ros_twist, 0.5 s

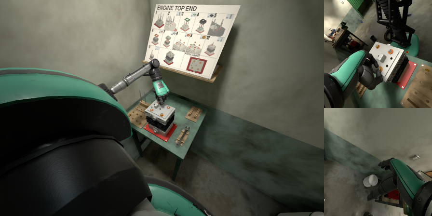R 378 -440 493, 0 0 -100, 100 0 0, 96, tips 15 -12 123, 21 106 124, 4 106 125, -13 107 122, -28 104 102. L 412 405 186, 1 0 -100, 34 94 1, 2, tips 18 -34 106, 18 -58 108, 7 -45 63, -10 -43 56, -22 -41 51. Base. Head 43 45. Camera 64 55 640, 51 48 -71, 68 -73 -1

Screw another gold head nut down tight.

right_twist: {linear: {x: 0.000, y: 0.000, z: 0.000}, angular: {x: 0.00, y: 0.00, z: 0.00}}
right_gripper: {position: 0.096}
right_thumb: {thumb_x: 0.000, thumb_y: 0.000, thumb_z: 0.000}
right_index: {index_x: 0.000, index_y: 0.000, index_z: 0.000}
right_middle: {middle_x: 0.000, middle_y: 0.000, middle_z: 0.000}
right_ring: {ring_x: 0.000, ring_y: 0.000, ring_z: 0.000}
right_little: {little_x: 0.000, little_y: 0.000, little_z: 0.000}
left_twist: {linear: {x: 0.000, y: 0.000, z: 0.000}, angular: {x: 0.00, y: 0.00, z: 0.00}}
left_gripper: {position: 0.005}
left_thumb: {thumb_x: -0.002, thumb_y: 0.006, thumb_z: 0.003}
left_index: {index_x: -0.002, index_y: -0.011, index_z: 0.004}
left_middle: {middle_x: 0.000, middle_y: 0.001, middle_z: 0.003}
left_ring: {ring_x: 0.000, ring_y: 0.000, ring_z: 0.004}
left_little: {little_x: 0.001, little_y: 0.002, little_z: 0.004}
cmd_vel: {linear: {x: 0.000, y: 0.000}, angular: {z: 0.000}}
head: {pan: 0.00, tilt: 0.00}
